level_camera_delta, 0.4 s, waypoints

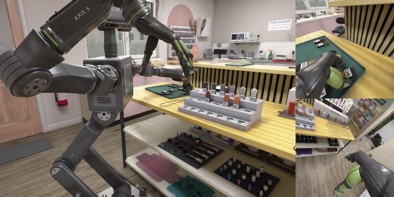R 42 69 488, 0 100 0, 99 0 -10, 96, tips 15 -12 123, 21 106 124, 4 106 125, -13 107 122, -28 104 102. L 387 395 1576, 54 84 7, 13 -1 -99, 24, tips 14 -20 124, 15 -74 125, 7 -44 74, -10 -40 66, -22 -39 60. Base. Camera 421, -1 28 96, 100 2 0

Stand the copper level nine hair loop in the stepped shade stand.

R500500500 L501507500500500500493t501496500i500505500m500500500r500500500l500500500
